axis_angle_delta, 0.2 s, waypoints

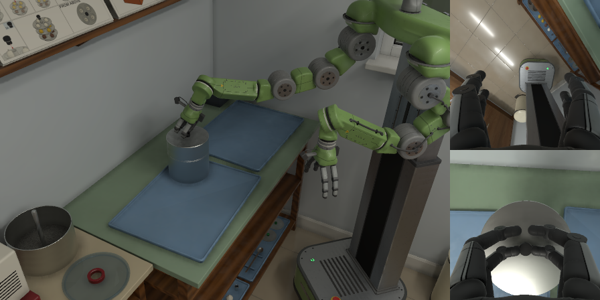R 746 -317 206, 32 -26 -91, -64 -77 -1, 9, tips 18 -12 130, 18 12 131, -18 17 129, -18 -16 130. L 351 160 229, 0 0 -100, 0 -100 0, 126, tips 18 74 147, 18 -74 147, -18 -74 147, -18 74 147. Base. Camera 1007 1234 1177, -23 -80 -56, -96 27 1

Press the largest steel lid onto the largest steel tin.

right position: -0.2 0.0 -1.8; rotation: -0.15 0.49 -0.86 0.9; gripper: 0.8; thumb: 0.0 0.0 0.0; index: 0.0 0.0 -0.1; middle: 0.0 -2.8 -1.6; ring: 0.0 2.8 -1.6
left position: 0.2 -0.1 0.0; rotation: 0.50 0.87 0.00 0.2
base: 0.0 -0.1 0.0
